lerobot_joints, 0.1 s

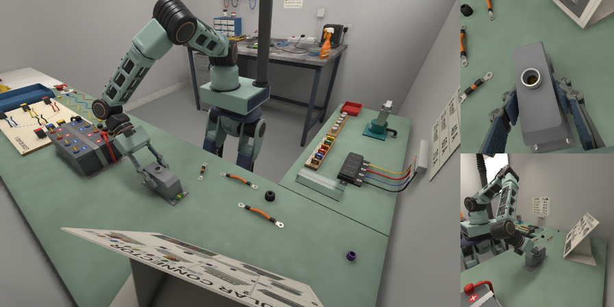R joints -21 60 -43 97 82 82 29, 535 105 907, 0 68 -73, 100 0 0, 51. Torso joints 408. Base. Camera 779 624 1406, -60 -50 -62, -61 79 -4
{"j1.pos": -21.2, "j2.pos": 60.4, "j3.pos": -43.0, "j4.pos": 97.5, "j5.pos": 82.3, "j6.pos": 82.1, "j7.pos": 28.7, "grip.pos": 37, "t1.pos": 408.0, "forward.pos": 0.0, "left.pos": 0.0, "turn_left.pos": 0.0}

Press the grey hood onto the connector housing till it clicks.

{"j1.pos": -21.2, "j2.pos": 62.1, "j3.pos": -42.2, "j4.pos": 96.9, "j5.pos": 83.1, "j6.pos": 80.2, "j7.pos": 28.1, "grip.pos": 29, "t1.pos": 406.7, "forward.pos": 0.0, "left.pos": 0.2, "turn_left.pos": 0.0}
